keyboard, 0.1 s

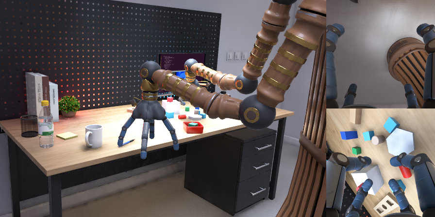R 186 407 1964, 4 84 53, -76 38 -53, 64, tips 0 -42 179, 42 0 179, 0 42 179, -42 0 179. L -40 419 1140, 0 100 0, 10 0 100, 195, tips 0 110 179, 110 0 179, 0 -110 179, -110 0 179. Camera 1279, 1 23 97, 100 -5 0

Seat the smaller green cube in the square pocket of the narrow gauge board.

L> f8
